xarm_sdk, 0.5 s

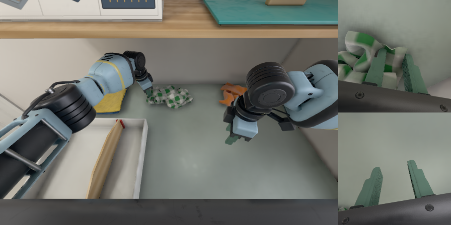R 399 -200 900, 0 -1 -100, -95 32 0, 40. L 699 110 795, 8 -15 -98, 87 49 0, 26. Base. Head 0 52. Camera 197 0 1278, 62 0 -79, 0 -100 0
right.set_servo_cartesian([399.4, -200.0, 899.7, -179.8, -0.6, -108.6])
right.set_gripper_position(308)
left.set_servo_cartesian([699.1, 109.5, 794.9, -179.9, 10.1, 119.7])
left.set_gripper_position(202)
base.move(0.0, 0.0, 0.0)
head.move(0.0, 52.1)

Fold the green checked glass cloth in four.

right.set_servo_cartesian([400.0, -199.9, 899.6, -179.8, -0.6, -108.6])
left.set_servo_cartesian([702.2, 111.0, 791.1, -179.8, 10.4, 119.5])
left.set_gripper_position(99)
